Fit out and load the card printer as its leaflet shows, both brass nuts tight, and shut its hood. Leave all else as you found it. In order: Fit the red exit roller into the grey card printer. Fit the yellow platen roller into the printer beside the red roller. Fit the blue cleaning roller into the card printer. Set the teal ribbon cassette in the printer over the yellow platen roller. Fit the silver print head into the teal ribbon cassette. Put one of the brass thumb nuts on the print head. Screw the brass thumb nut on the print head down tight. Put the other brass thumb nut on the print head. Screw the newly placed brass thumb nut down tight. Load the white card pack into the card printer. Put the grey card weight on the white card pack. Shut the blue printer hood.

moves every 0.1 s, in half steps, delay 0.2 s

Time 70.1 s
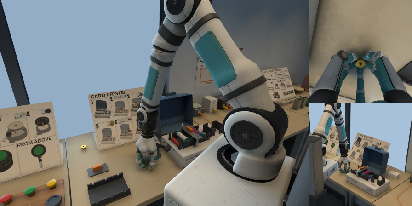C522 R494638408500600500400500491025t500480647i520493647m512517647r488516647l481494647e523481380

Rt500505497i493502496m495494496r505493495l508503495
Rt500509494i487504492m492489492r508488491l514504491
Rt500512494i484505491m490486491r510486490l517505490
Rt500511494m490487491l516505491
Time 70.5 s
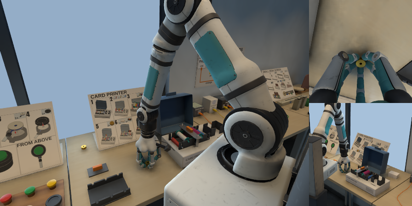C522 R494638408500600500400500491022t500481647i518494647m512516647r489515647l483495647e523481380

Rl515505491
hold
Rm490488492
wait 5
R506470501500498500500
R515442502500492500500
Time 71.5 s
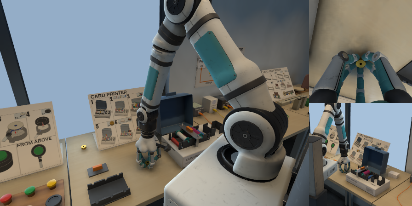C522 R494638408500600500400500491021t500482646i518494646m512515646r489514647l484495647e523481380

R543424507500472500500
R570422512498452499500
R587420515498442499500i485503491r511488491
R595420517500436500500
